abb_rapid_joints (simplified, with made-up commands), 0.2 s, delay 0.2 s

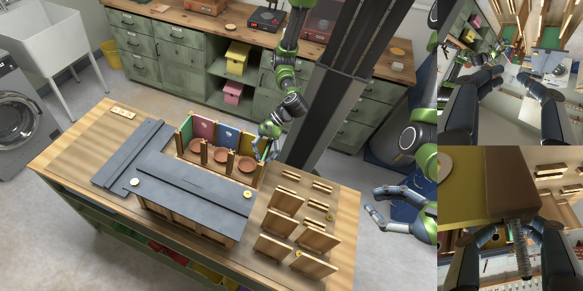R joints -31 -14 117 -45 -82 -58, 482 -88 163, 60 23 -77, -24 97 11, 20, tips 0 -19 145, 12 18 147, -12 17 146. L joints 20 41 82 54 -103 -161, 635 235 424, -29 -76 -58, 95 -18 -25, 21, tips 0 20 146, 12 -18 146, -12 -19 146. Torso joints 792. Base. Camera 1060 54 936, -53 -32 -78, -56 82 4
T_ROB_R: MoveAbsJ [-30.8,-13.6,117.0,-44.5,-82.2,-58.5], v10, fine, tool0;
T_ROB_R: g_MoveTo 19.9;
T_ROB_R: Set_thumb [0.0,-19.5,145.3];
T_ROB_R: Set_index [11.5,17.6,146.9];
T_ROB_R: Set_middle [-11.5,17.4,146.3];
T_ROB_L: MoveAbsJ [19.6,41.4,81.7,53.6,-102.7,-161.3], v10, fine, tool0;
T_ROB_L: g_MoveTo 21.2;
T_ROB_L: Set_thumb [0.0,19.8,145.6];
T_ROB_L: Set_index [11.5,-18.3,146.4];
T_ROB_L: Set_middle [-11.5,-18.7,146.5];
Set_torso [791.6];
Set_base [0.0,0.0,0.0];

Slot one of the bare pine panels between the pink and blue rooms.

T_ROB_R: MoveAbsJ [-30.9,-13.0,119.8,-44.2,-84.5,-61.0], v80, fine, tool0;
T_ROB_R: g_MoveTo 21.7;
T_ROB_R: Set_thumb [0.0,-20.6,145.3];
T_ROB_R: Set_index [11.5,19.1,146.9];
T_ROB_R: Set_middle [-11.5,18.7,146.3];
T_ROB_L: g_MoveTo 21.3;
T_ROB_L: Set_thumb [0.0,19.7,145.6];
T_ROB_L: Set_index [11.5,-18.7,146.5];
T_ROB_L: Set_middle [-11.5,-18.5,146.6];
